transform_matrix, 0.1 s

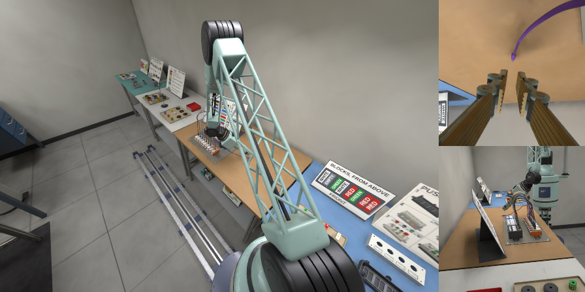R 689 -267 83, -17 -70 -69, 97 -23 -1, 19. Base. Head -20 44. Camera 57 182 861, 67 -25 -70, -34 -94 0
matrix: 0.157 0.972 -0.174 0.689 0.675 -0.234 -0.700 -0.267 -0.721 -0.008 -0.693 0.083; gripper: 0.019
base: 0.000 0.000 0.000
head: -0.351 0.769

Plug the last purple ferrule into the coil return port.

matrix: 0.153 0.974 -0.170 0.689 0.670 -0.228 -0.706 -0.268 -0.726 -0.006 -0.687 0.076
